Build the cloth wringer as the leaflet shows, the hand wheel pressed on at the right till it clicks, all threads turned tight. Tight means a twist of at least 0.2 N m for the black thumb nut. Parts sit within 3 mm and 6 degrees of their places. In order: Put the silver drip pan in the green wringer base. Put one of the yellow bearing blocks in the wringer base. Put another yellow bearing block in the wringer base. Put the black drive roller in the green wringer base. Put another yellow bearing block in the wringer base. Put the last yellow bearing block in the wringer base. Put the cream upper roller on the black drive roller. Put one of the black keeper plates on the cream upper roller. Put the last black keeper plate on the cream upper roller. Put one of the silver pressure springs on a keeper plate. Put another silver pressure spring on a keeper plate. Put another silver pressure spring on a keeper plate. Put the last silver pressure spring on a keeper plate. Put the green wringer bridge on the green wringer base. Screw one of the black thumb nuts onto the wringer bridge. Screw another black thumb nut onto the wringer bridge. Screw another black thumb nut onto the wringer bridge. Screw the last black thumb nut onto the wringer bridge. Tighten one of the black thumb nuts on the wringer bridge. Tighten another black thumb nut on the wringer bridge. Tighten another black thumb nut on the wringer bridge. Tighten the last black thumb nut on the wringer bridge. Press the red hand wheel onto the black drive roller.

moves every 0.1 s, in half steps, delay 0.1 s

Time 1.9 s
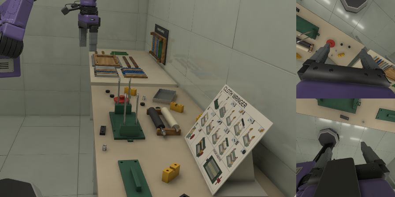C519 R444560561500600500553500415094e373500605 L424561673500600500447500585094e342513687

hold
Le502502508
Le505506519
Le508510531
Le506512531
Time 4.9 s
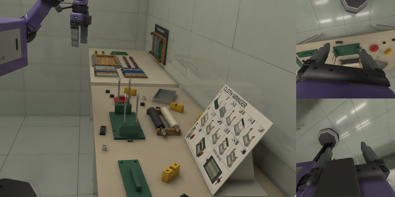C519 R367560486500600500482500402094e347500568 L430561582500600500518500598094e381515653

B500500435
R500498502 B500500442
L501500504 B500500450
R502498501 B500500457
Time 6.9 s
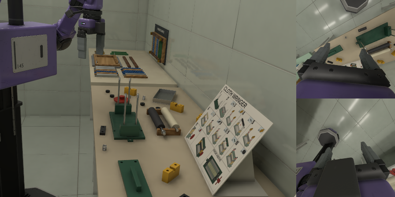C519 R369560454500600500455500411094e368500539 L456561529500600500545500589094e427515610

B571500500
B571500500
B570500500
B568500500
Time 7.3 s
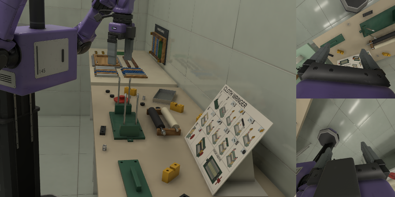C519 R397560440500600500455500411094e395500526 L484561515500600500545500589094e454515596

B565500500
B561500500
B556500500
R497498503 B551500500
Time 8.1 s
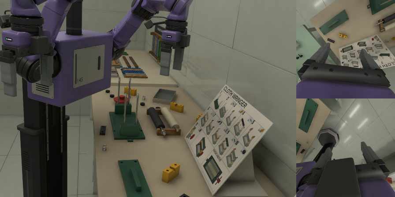C519 R438560419500600500455500411094e437500504 L524561494500600500545500589094e496515575

B512500500
B504500501
B500500507
B500500517
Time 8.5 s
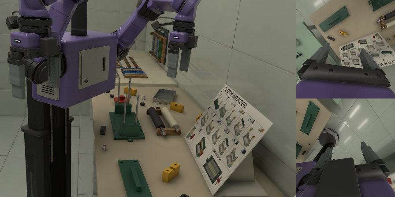C519 R442560417500600500455500411094e443500501 L528561493500600500545500589094e502515572

B500500528
R507500502 B500500537
R509500502 L507502502 B500500547
B500500555
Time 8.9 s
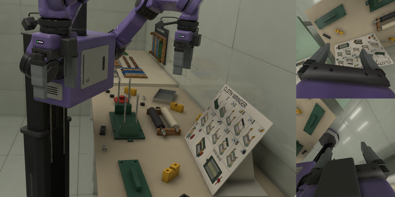C519 R455560420500600500463500407094e447500503 L534561502500600500537500593094e501515578

L499498504 B500500562
B500500568
R500500502 B500500574
R502500501 B500500578
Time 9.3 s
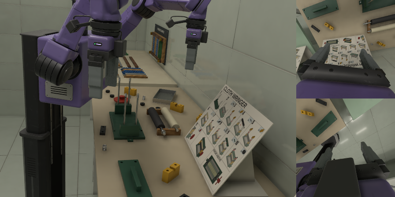C519 R482560428500600500482500402094e458500508 L543561525500600500518500598094e497515592

L501500504 B500500580
B500500581
L499498502 B500500580
B500500579
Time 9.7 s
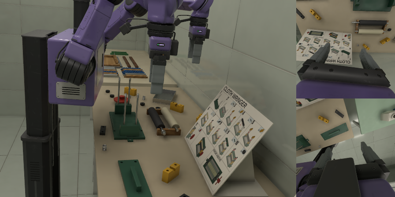C519 R513560446500600500506500400094e470500518 L549561555500600500494500600094e488514608

B500500576
B500500572
B500500565
L500500498 B500500558
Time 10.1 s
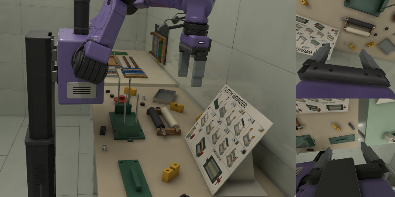C519 R536560469500600500528500404094e479500530 L548561583500600500472500596094e476515622

B500500551
B500500542
R499500496 B500500532
B500500522
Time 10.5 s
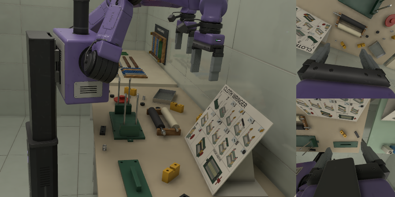C519 R549560486500600500541500409094e484500539 L544561600500600500459500591094e467515629

L499500496 B500500512
R497500497 L501500496
hold
hold
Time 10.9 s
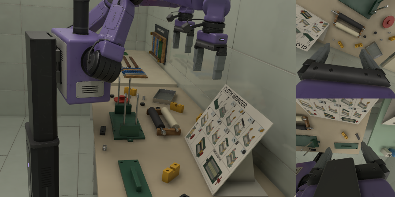C519 R551560490500600500544500410094e485500541 L543561604500600500456500590094e464515631

R500500500
hold
hold
L497510513500496500497
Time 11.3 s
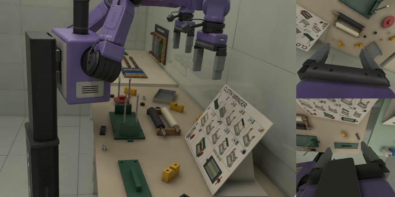C519 R551560489500600500544500410094e484500541 L543561604500600500456500590094e464515631

L493524531500492500490
L488544559500486500500
L484562583500480500492
R499498502 L482576600500476500500
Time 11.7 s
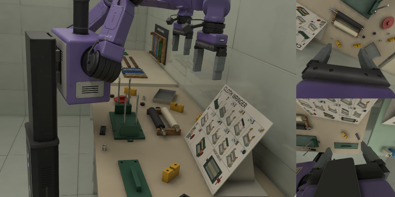C519 R551560489500600500544500410094e485500541 L542566609500600500451500587076e463514634

L482582608500474500492
L480584608500474500500e478502568
L480584608500474500492
L478584609500474500500
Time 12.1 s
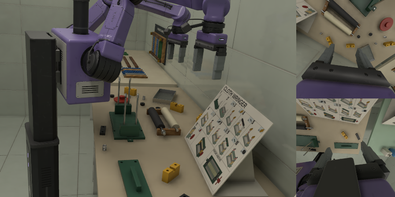C519 R551560489500600500544500410094e484500541 L539580627500600500439500579060e459512644

L478584609500472500492
L478584609500472500500
L480584608500472500492e493524551
L480584608500474500500e495528553
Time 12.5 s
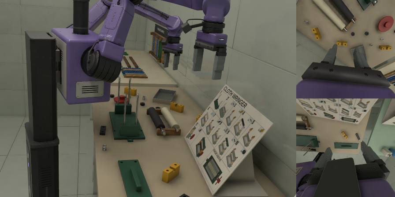C519 R550560489500600500544500410094e484500541 L536594645500600500427500568044e456514654

L480584608500474500492e496532550
L480584608502474500500e498532548
L480586608502472500500
L480584608502472500500
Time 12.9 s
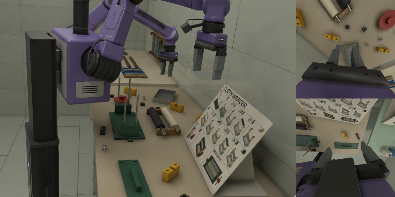C519 R551560489500600500544500410094e484500541 L533608664500600500417500556036e455520662

L480584608500474500500
L481584610500474500500
L480584608500474500500
L481584610502472500500
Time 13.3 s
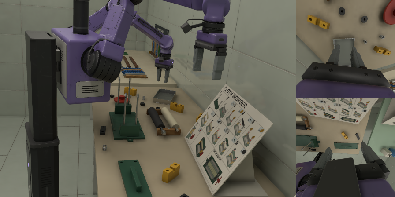C519 R551560489500600500544500410094e484500541 L530622682500600499410500543036e456527670

L480582606502474500500e504566540
L482576598501476498500
L483566587501478498500
L488548565502484500500
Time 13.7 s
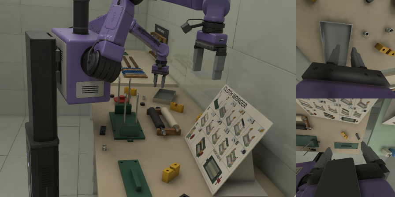C519 R551560489500600500544500410094e484500541 L526636699500600499404500529036e457538676

L492532543500490500500
L497516521500494500500
L500508508
hold
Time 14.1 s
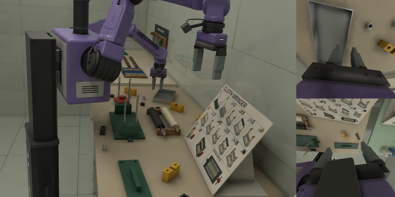C519 R551560489500600500544500410094e484500541 L525642707500600499403500523036e458544679

hold
L500500500
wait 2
L500510500
L500522500
L498538500
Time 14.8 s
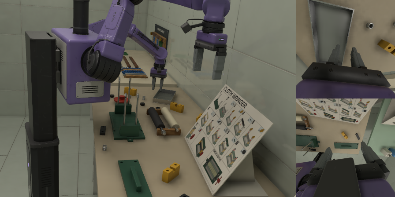C519 R551560489500600500544500410094e484500541 L525642707500600500402500522036e458545679

L498548500502500500500
L499546502
L500536500502500500464
hold
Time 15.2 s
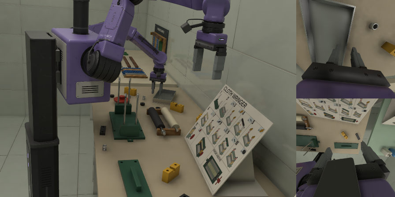C519 R551560489500600500544500410094e484500541 L525649707500600500402500522036e460549679

L500508500
hold
L500500500
L500490500
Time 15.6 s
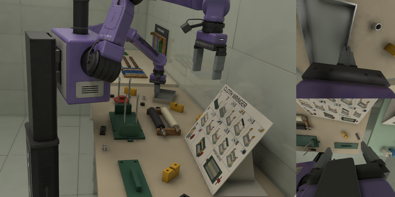C519 R550560489500600500544500410094e484500541 L525651707500600500403500522002e461550679

L500474500500502500500
L498446492500506498500
L496418483500512498500
L492392467500522498500e461422500
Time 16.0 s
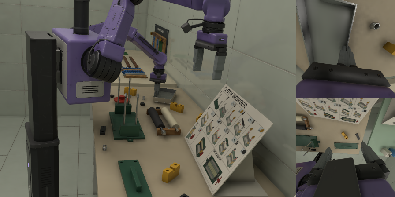C519 R551560490500600500544500410094e484500541 L525648707500600500403500523002e460548678

L488378452500532500500e453416495
L487372441500540500500
L484370436500544502500
L485368432498544500500
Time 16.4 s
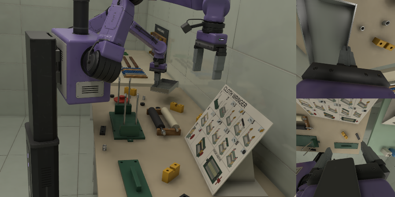C519 R551560490500600500544500410094e484500541 L523629700501600501408501539002e453534678

L484366430498546500500
L484368430498546500500e446440483
L482372430500548500500e448448484
L481386426500550502500e453456485
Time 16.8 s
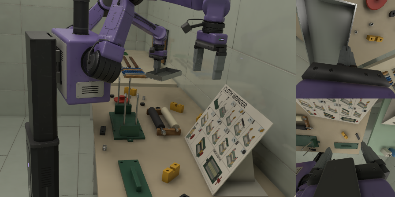C519 R551560489500600500544500410094e484500541 L521608689501600500421501561002e444521674

L481402418500556500500
L479426408498562500500
L476448399498568500500
L474470391500574502500
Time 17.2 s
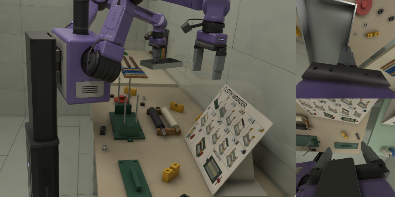C519 R551560489500600500544500410094e484500541 L518591676501600501444500583002e436514672

L473486385500580500500e483492498
L474494381500582500500e490498502
L473498379498582500500e497502503
L471498377498582500500e504500499
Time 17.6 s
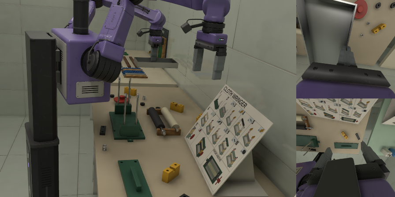C519 R551560489500600500544500410094e484500541 L513587657501600501485499599002e432512671

L471498377498584500500e511500495
L471498377498584500500e517500494
L471500379498584500500e524502490
L471500379498582500500e531502486
